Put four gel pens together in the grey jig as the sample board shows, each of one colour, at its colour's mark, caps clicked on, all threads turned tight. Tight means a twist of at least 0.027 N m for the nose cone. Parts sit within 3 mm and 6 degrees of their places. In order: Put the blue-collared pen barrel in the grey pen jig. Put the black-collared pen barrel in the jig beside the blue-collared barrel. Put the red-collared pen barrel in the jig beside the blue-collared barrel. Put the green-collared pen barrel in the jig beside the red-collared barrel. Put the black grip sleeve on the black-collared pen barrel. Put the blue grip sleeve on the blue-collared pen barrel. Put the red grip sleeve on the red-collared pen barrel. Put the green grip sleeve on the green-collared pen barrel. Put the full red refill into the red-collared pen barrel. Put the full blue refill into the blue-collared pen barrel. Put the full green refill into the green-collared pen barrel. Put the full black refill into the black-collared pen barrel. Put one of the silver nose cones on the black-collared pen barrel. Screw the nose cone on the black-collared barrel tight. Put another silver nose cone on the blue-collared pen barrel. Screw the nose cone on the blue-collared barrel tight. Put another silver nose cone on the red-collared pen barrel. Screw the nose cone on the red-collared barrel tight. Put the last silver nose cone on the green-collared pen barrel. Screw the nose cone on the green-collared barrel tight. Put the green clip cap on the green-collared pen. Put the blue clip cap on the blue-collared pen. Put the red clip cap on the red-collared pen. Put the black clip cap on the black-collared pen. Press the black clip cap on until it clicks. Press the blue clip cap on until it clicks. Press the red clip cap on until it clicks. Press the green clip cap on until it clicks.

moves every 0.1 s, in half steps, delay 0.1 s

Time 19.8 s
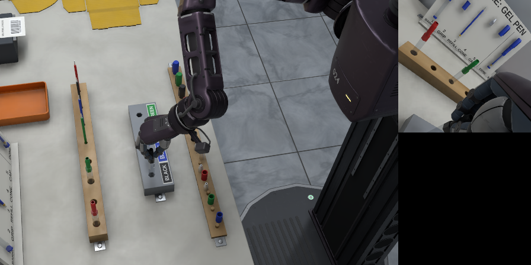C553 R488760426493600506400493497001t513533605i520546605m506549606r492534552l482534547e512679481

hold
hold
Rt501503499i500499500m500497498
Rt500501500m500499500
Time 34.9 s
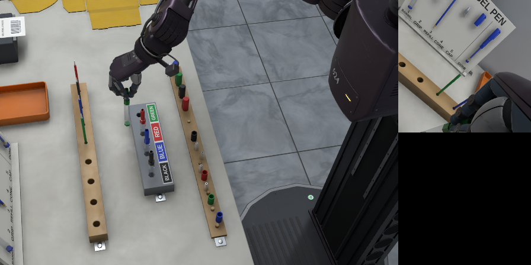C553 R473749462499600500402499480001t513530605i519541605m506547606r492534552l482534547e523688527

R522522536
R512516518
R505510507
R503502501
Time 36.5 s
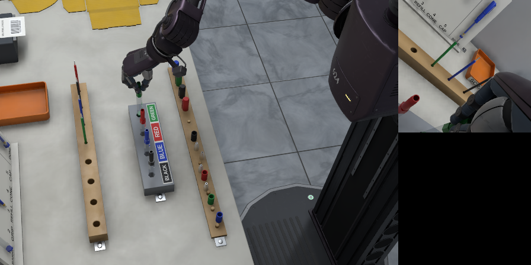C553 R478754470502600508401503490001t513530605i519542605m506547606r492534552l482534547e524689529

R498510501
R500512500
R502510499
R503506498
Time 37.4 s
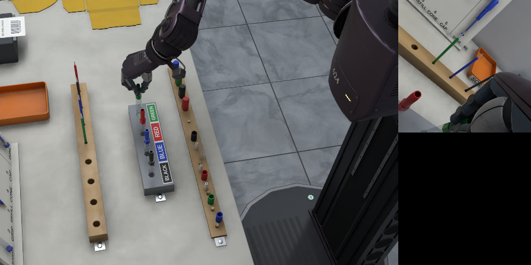C553 R478756470502600508401503490001t513530605i520542606m506547606r492534552l482534547e524690529

R503526498
R503520498
R503510498
hold
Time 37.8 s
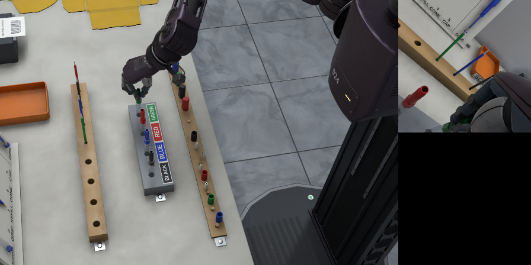C553 R478761470502600508401503490001t513530605i520542606m506547606r492534552l482534547e524692528

hold
hold
Rt500503499m500498499
Rt500499500m500499500
Rt500498500i500502501m500502500
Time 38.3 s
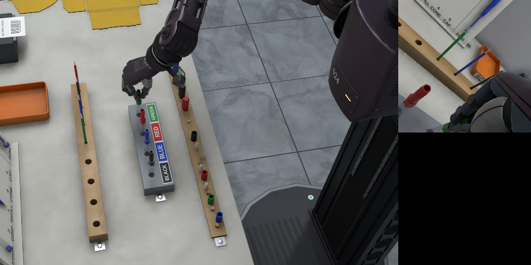C553 R478761470502600508401503490002t513530605i520542606m506547606r492534552l482534547e523693528

Rt500496500i500505501m500505500
Rt500491499i499513500m500511499r500500501l500500501
Rt500489499i500518500m500514499r500500502
Rt500492499i500514499m500509499l500500501
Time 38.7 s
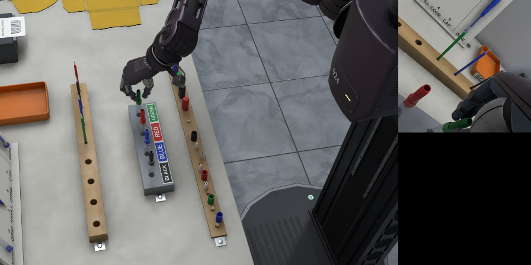C553 R478761470502600508401503490017t513523605i519550606m506555605r492534553l482534547e524693528

Rt500497500i501507499m500503500r500500502l500500501
Rl500500501
Rl500500501
R502498499
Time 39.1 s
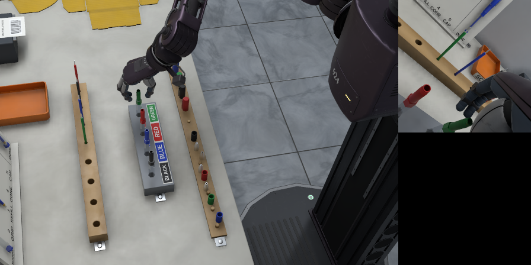C553 R478761470502600508401503490030t512518605i520561605m506560605r492534555l482534549e524693528

hold
R502490499i500499500l500499501
R502478499
R509460496
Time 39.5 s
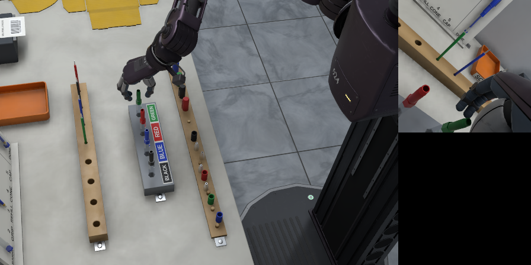C553 R478760470502600508401503490029t513518605i520560605m506560605r492534555l482533550e524693528

R522446490500498500500
R549448479498496501500e508472509
R581466469494492502500
R601500463493492500500
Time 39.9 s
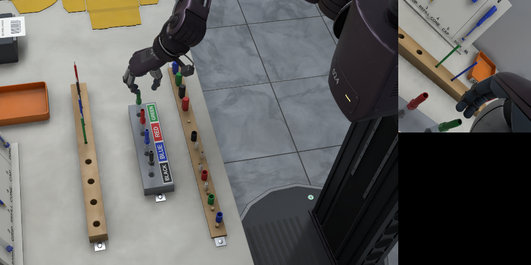C553 R483751468501600508401502489029t513518605i520560605m506560605r492534555l482533550e525689530

R601540463493492500500
R587570465494492502500
R578588469494492502500
R566586472494494499500e485556474
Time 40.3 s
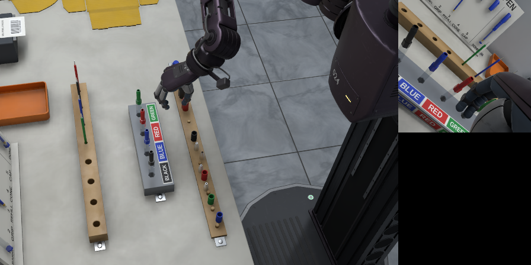C553 R501759461500600503401500483029t513518605i520560605m506560605r492534555l482533550e524693529

R555576477494496499500
R538558484
R528544491498498501500
R514526495
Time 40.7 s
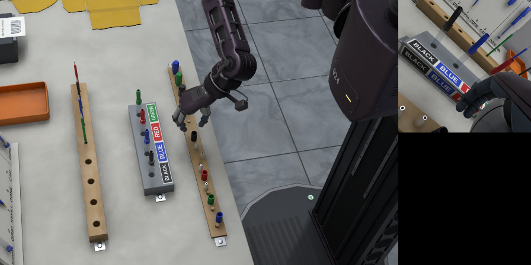C553 R511773457500600500402500481029t513518605i520560605m506560605r492534555l482533550e522703524

hold
hold
hold
R502512499t500506500i500496500m500495500
R502522499
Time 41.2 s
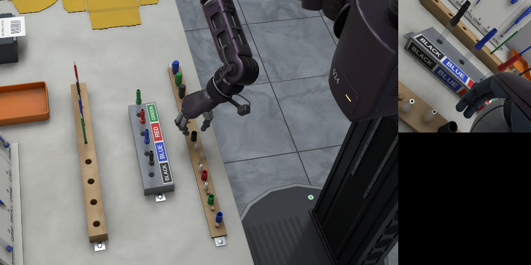C553 R512776457500600500402500480029t513518605i520560605m506560605r492534555l482533550e522706523

R502528499t500506500i500496500m500495500
R499522498t500505500i500496500m500495500
Rt500506500i500496500m500495500
R502504499t500506500i500496500m500495500
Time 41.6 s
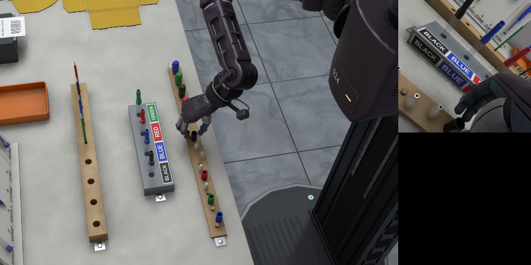C553 R512780457500600500402500480017t513525605i520555605m506554605r492534555l482533550e522709523

Rt500506500i500496500m500495500
Rt500501499i500496500m500499499
Rt500504499i500499500m500498499
Rt500508497i499499499m499497498r500500499l501500499
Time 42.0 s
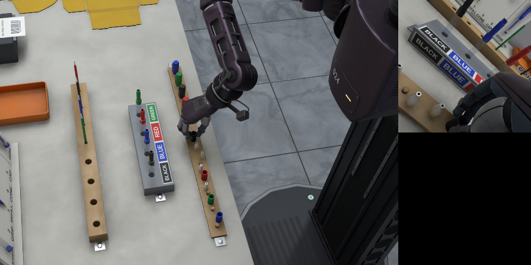C553 R512781457500600500402500480009t513529605i520551605m506550606r492534555l482533550e522710523

Rr500500498l501500498
Rt501507498r500500497
Rt500505499i500497499m500496499l500500498
R501492497
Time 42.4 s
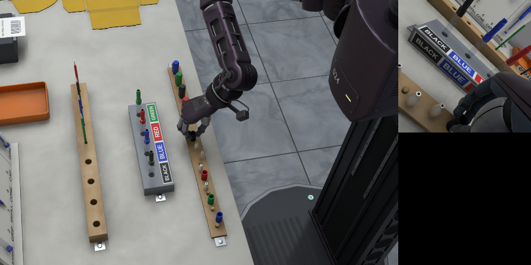C553 R512781457500600500402500480008t513531604i520552605m505551605r492534553l483533548e522710523

R501482497e497484502
R499466496t500506498r499501499l500501499e495474503
R497450492e495468503
R488434482e489456495
